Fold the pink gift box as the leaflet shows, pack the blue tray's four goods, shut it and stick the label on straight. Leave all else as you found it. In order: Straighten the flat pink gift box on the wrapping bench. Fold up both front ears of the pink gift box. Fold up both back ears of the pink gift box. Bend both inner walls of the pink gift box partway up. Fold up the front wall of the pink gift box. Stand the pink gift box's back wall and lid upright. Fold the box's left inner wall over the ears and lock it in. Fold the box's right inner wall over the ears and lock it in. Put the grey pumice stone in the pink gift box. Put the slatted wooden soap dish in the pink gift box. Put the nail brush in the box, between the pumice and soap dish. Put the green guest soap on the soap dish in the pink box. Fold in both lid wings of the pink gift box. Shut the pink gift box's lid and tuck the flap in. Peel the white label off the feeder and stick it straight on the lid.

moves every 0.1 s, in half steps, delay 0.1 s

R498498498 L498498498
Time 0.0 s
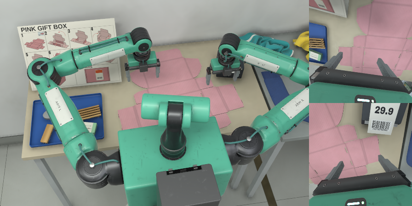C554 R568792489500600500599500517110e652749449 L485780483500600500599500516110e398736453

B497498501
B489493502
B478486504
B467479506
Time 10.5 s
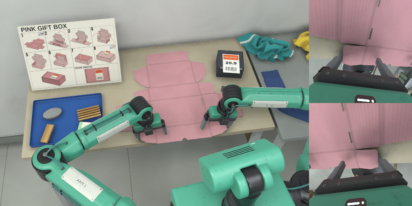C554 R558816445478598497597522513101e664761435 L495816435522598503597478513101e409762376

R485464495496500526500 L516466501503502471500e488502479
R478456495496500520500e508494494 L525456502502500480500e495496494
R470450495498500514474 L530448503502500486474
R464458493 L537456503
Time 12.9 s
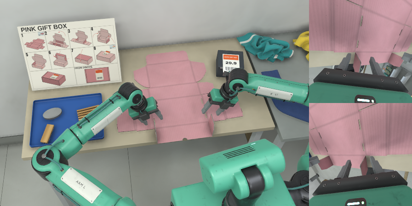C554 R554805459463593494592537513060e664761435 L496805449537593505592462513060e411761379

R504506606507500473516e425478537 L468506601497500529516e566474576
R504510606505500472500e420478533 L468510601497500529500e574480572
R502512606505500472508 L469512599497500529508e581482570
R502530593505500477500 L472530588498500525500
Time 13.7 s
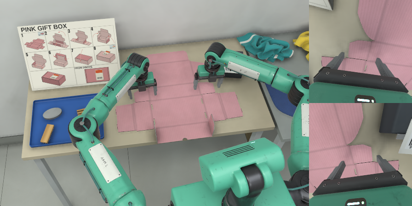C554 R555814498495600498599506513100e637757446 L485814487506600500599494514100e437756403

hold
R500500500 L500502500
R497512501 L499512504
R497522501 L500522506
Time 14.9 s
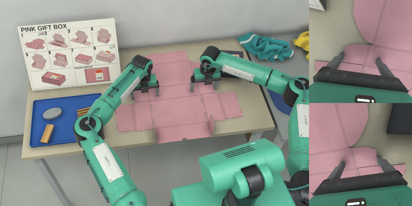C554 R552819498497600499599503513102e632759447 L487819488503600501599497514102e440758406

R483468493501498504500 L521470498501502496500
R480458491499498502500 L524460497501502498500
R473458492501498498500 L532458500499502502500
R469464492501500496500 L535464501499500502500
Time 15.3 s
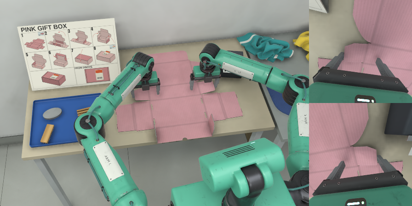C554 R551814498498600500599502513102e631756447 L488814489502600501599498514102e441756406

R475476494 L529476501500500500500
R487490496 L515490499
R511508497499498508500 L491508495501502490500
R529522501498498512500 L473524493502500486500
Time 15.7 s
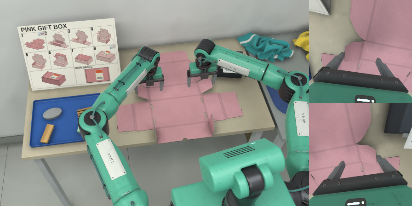C554 R548808498502600500599498513101e627753448 L491808489498600500599502514101e445752408

R533542502497500516500 L466544494501500484500
R523550501497500516500 L477550495501500484500e474534483
R501530498498500520500e528530492 L501530498504500480500
R481500494496500526500 L521498500506500475500
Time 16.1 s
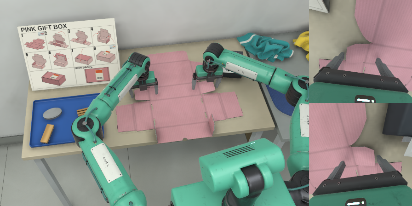C554 R553816498493600499599507514100e636759446 L486816488508600501599492513100e438758404

R475482494497500530500 L525484500505500470500
R485482495496500532500 L513484500504500468500
R485470495497500530500 L515472500503500470500
R483462495496500526500 L518464502505500472500
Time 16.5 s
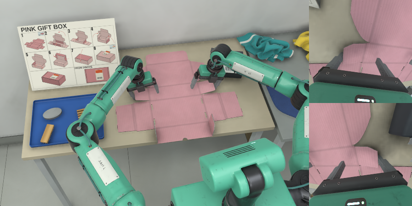C554 R551815498473596496595527513102e642762444 L488815488527596504595473513101e433761401

R473454493498500520500 L529454503505502478500
R470450495498500514474 L531450501502500486474
R464456493499500508500 L537456501
R461472492501500504460 L539472504501500498460
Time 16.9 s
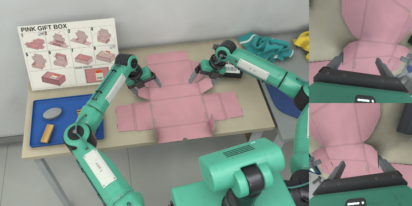C554 R546806498460591494591541512092e644763444 L493806489541591506590459512094e432762400

R461494492500500500474 L539494504501500498474
R466512494500500500474 L535514503501500498474
R466530494 L533530502
R468540494 L532540504
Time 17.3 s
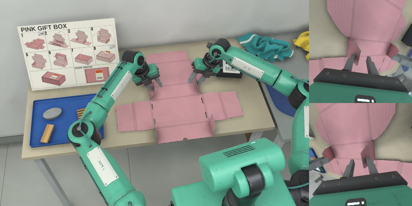C554 R538804496459591494590542512028e638762446 L501804490542590506590457512028e436762403

R470548495 L529550503
R476550497 L525552502
R486534498 L515532500
R497506497 L505506497500500500497
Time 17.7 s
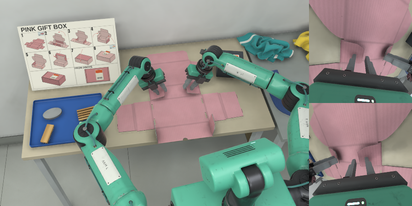C554 R532814496458591494590542512028e634767446 L507814491542590506590457512029e440767405

R509480499500500500497 L493484496e499488502
R521458500500500500503e513478500 L481460494
R537448503499500502505e524474497 L464446493500500500504
R547452502500500500514 L453452489500500500515
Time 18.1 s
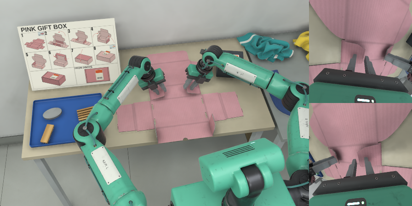C554 R534811496459591494590542512026e635765446 L505812491542591506590458512026e439765404

R555470505500500500500 L445470489
R559482500500500500508 L442484484500500500508
R555494465502500494500 L456494453498500506500
R550500428502500488520 L470498417498500512520e440490452
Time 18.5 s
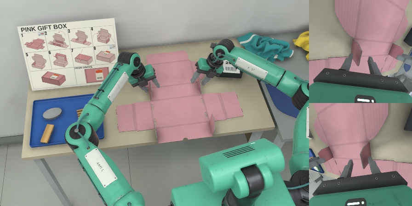C554 R545804497458591494590542512048e644762444 L494805489542591506590458512049e432762400

R563504419503500478500 L459502405497500522500e439480447
R584508434503500470520 L437506415497500530519e451474455
R597512451503500465500 L422510429494500534500
R603516461503500465512 L414516435494500534512
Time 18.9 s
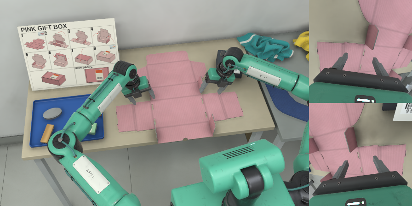C554 R559805483472596497595528513088e657759439 L485805472528596505595472513088e420758390

R596526468503500470500 L416526442495500530500
R581536471503498476500 L428534450497500522500
R548526482 L459526470498500514500
R519510493499500496500 L485510487
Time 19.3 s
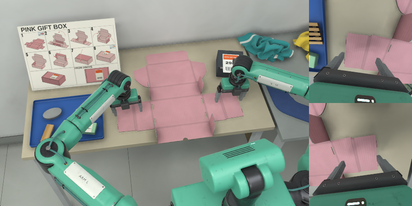C554 R578811476493600500599507514100e666757433 L468811460508600502599492514100e412757380

hold
hold
R502518501 L503518497
R504534501 L505536497e505512506
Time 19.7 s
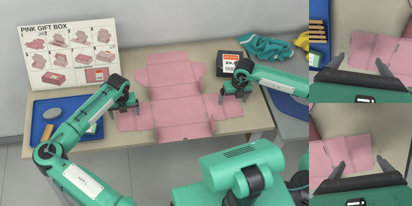C554 R581812475495600499599506514100e668757433 L466812458505600501599495514100e411757379

R504536501 L505536497
R500522500 L504520499
R492510498 L511510499
R482506496 L519506500
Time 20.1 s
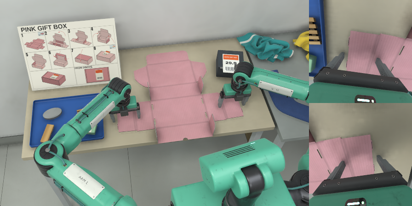C554 R581818476495600499599505514100e668760432 L466818458505600501599495514100e411759380

R474504496 L527504502
R472502495e482498511 L527502502499500496500
R480494496 L518494502
R485484495 L515484500
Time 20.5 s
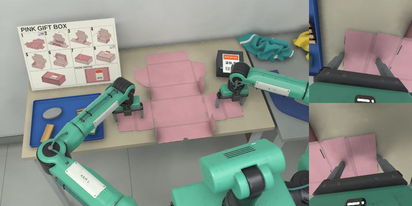C554 R579819476497600499599503514102e665759434 L470819459503600501599497514101e413759382

R485470493500498500500 L517470499500500500500
R481458494501498496500 L521460498501500504500
R473456493502498494500 L529458501500502506500
R466458494502500492500 L535460503499502508500
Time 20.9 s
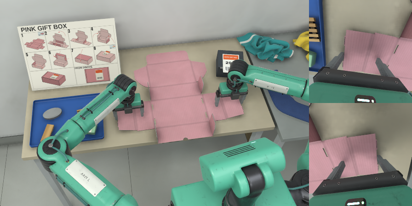C554 R578814476500600500599500514102e663757436 L470814459500600500599500515101e414756383

R461466492501500492500 L541464504498500508500
R459472491501498492500 L542470505498500506500
R469482492 L533482502499502502500
R487490496 L515492500
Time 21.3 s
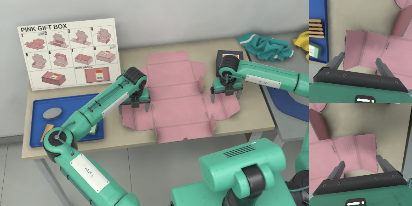C554 R572806475510600501599490514101e654752440 L476806459491600498599509514101e420751389

R516504501499500510500 L484506497503502490500
R543518503499500516500 L456520492503500484500
R549536503499500516500 L449538488503500484500
R541548503499500516500 L461548492503500484500e468530463
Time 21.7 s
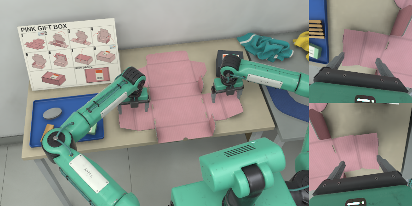C554 R575807475505600501599495514100e659753438 L473807459495600499599505514100e417752387

R525552502497500516500e536526480 L477552495504500482500
R510542501496500518500 L488542498504500482500
R490514499497500522500 L508516501503500478500
R477492495497500529500 L523492501504500474500
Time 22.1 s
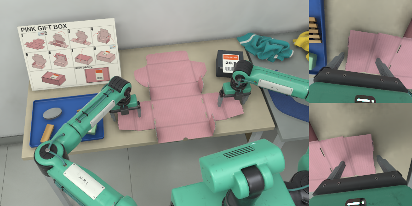C554 R581817476493600499599507514100e668759433 L467817458507600501599493514100e411759380

R477480495497500530500 L525482500505500470500
R485478495497500530500 L516478501506500468500
R489470496497500530500 L513470500505500470500e489510482
R487460496496500526500 L515460500504500474500e492500487
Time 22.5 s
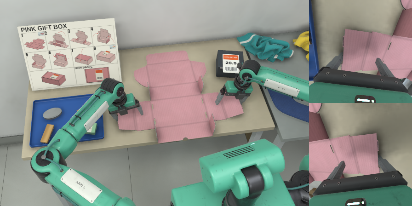C554 R577814476473596496595527514101e673762429 L471815459527596504595472514101e408763375

R478444495497500516500 L523444501504500482500e499486502
R475434494498500508494 L527432502501500492495e507482511
R464424493500500506500e489476509 L537424503501502496500e514478523
R459428491501500504485 L542428505501500496483e517476526
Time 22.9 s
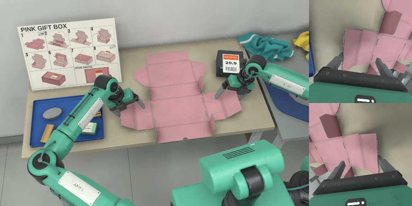C554 R573804475461592494591539513095e674760428 L475804459539592506591460513096e407761374

R451440491499500502500e478494516 L549440505499500496500e520480529
R444442493499500502480e457478528 L556442507501500496481
R436456490 L565456508501500498500
R428468488500498500490 L571468508500500500489
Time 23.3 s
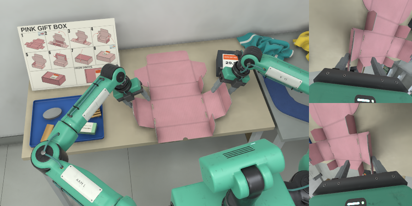C554 R563790474459591494590542512060e668755432 L485790461542591506590458513060e411756380

R425482487 L577480510
R424492489499500502495 L579492510501500498496e541488544
R424504489500500500500 L579504510500500500500
R436510490501500498503 L565510508501500503500
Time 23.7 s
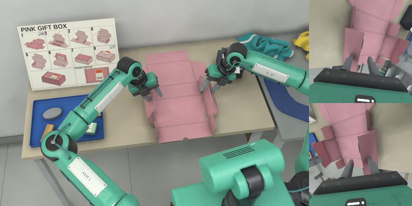C554 R548786471459591494590542513045e656752439 L500786463542591506590458513046e419753388

R495502496 L503502499500500500500
R561488507501502503500 L437488488
R598488510 L400488483501500496500
R604498510499500502500e576506459 L399496483503500499503e450510446
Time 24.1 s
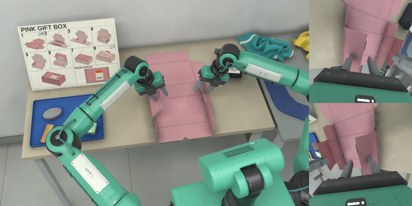C554 R546786471459591494590541513048e655752440 L502786463541591505590459513046e420752389

R597496512 L404498484e459502451
R589486511501500498500 L412488485499500504500
R569470507502500494500 L431470487498500506500
R542458507501502490500 L454456486499502510500
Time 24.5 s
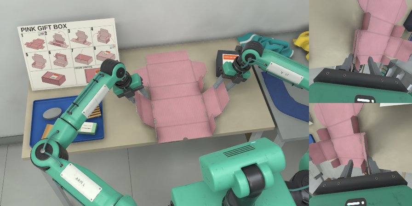C554 R567784474459591495590542513048e670752431 L482785460541591506590458512049e410753379

R488460519497520489500 L496460461501508509500
R438474531492540487500 L530474432502518507496
R413492531490554486500 L541488423504534508500e493490487
R412504525490562486508 L539498430507550511500
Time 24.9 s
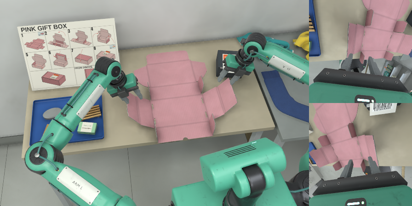C554 R566778478465594497594535499048e665747434 L479778452536593504593463506044e408750375

R419518523490566484500e411474537 L538504434508558513500
R423522526492566485510 L537508436508558513495
R426532527492566487500 L536516438508558513500
R430540528490566486510 L536522440508558513500
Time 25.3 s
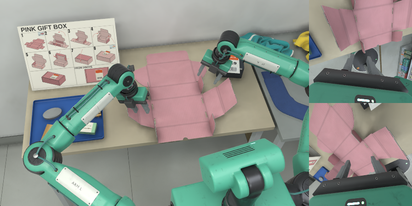C554 R548781484476597504586523454066e645742442 L487778438528596498591473468040e408748375

R436546530490566486500 L536528446509556511500
R438548529490566486511 L535534450509556511495
R438550529492566487500 L535538450508558513500e513504519
R441552527492564487511 L533540454508558513500e516504522
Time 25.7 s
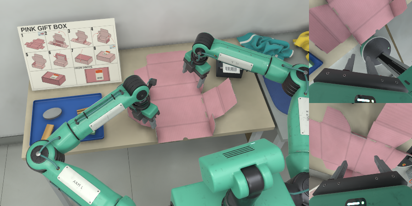C554 R534790490489599504556509417087e625742447 L494785427518598495572483432035e410750377

R448566524491556489500 L534544458508556513500
R459582518493546489500 L530548463509556511496
R476594511497526495500 L524558472509556511500
R491592503 L516566484509552511500
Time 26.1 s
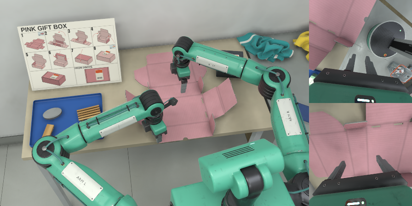C554 R522804495500600500518500402098e604747448 L500794418506600496538494408031e413752382

R501570498 L511566493506532508500
R503544499500500500500 L505558497503512503500
R501520498 L500534500
R503516499500500500500 L498512499500500500500
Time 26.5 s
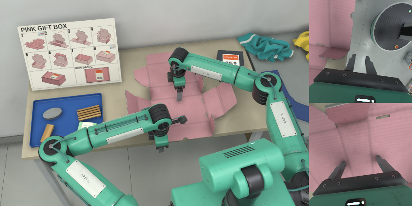C554 R521818496500600500514500401098e602755448 L502808416500600500514500401031e415759384

hold
hold
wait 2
L501498503
hold
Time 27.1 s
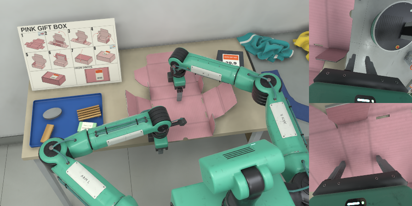C554 R521819496500600500514500401098e602755448 L502810416500600500514500401031e415760384

L501498503
hold
hold
hold
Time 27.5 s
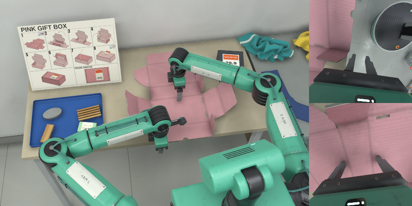C554 R521819496500600500514500401098e602755448 L502810417500600500514500401031e415760384

R501526498 L498498514
R501534498 L495496528
R503536499 L494490532
R503538499 L495484530
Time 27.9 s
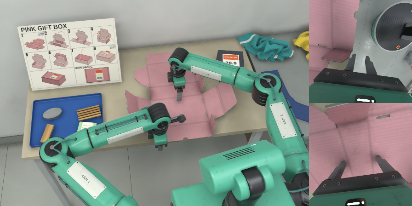C554 R521819496500600500514500401098e601755448 L501809420500600500514500401031e415760385

L497478529
L499476529500500500504
Re500520500 L498472539e511480512
L494472551502500501527e511478512
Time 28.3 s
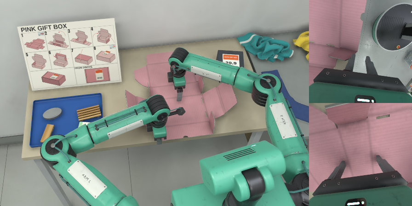C554 R521819496500600500514500401098e601755448 L501804425500600499514499401033e416758386

Re499512502 L495476555
L493492554500500500535
L495504549
L496506539
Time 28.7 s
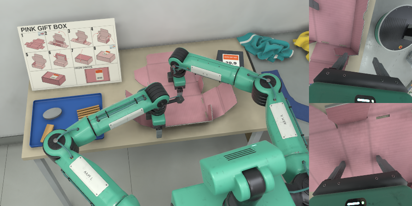C554 R521819496500600500514500401098e601755448 L500799435500600501514501401088e419753389

L507476523498500499500
L522448509498500499500
L547464502494500500500
L566506504490500499500
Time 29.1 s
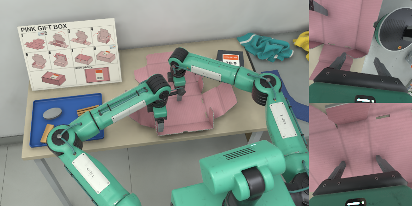C554 R521819496500600500514500401098e601755448 L503792439500600500514500401089e422751392

L565546508
L552568508496500499500
L540580506e528536524
L534578511
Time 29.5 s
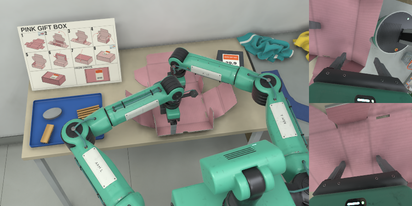C554 R521819496500600500514500401098e601755448 L515803440501600494514494401089e432755400

L526554529
L518524550
L506510561
L495514568
